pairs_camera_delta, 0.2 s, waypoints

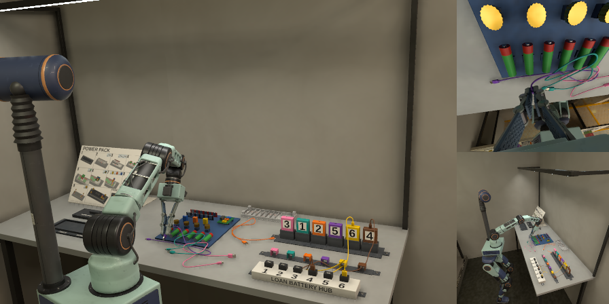R -246 307 1779, -10 95 -29, 96 2 -27, 6. Base. Camera 1644, -6 -96 -26

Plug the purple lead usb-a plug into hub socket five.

position x=+7 y=-46 z=-23 rotation rx=-0.3 ry=-0.5 rz=-0.5 grip=-6 | base forward=+0 left=+0 turn_left=+0.0
